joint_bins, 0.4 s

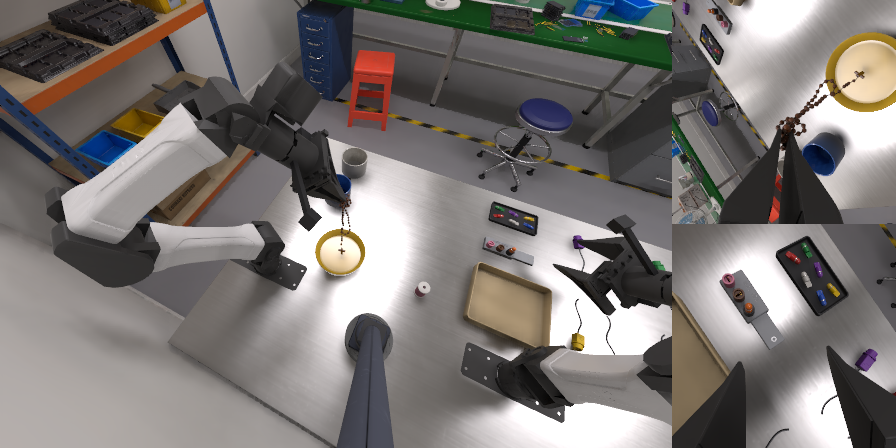R joints -35 -10 129 50 56 78, 336 -334 109, 45 37 -81, 86 -40 30, 75. L joints 29 -45 117 70 78 62, 177 152 226, 42 -47 -78, -35 71 -61, 7. Camera -99 29 630, 47 22 -86, 43 -90 0

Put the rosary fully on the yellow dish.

128 128 128 128 128 128 255 130 101 193 88 125 128 13
